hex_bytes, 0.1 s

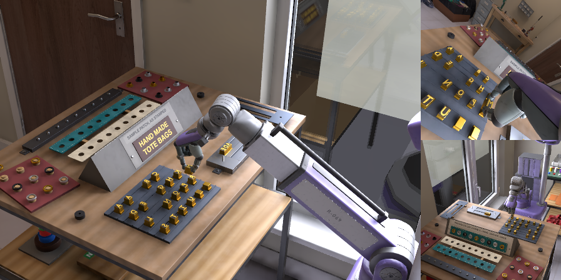R -51 940 1284, 4 100 -4, -86 6 51, 0, tips 15 34 122, 16 62 122, 7 32 71, -8 28 65, -17 31 56. Base. Camera 1021, 1 55 83, 100 -1 0

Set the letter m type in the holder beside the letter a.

6C87F88048247FE7FDFFF800800800800800800800800800800800800800800800800800800
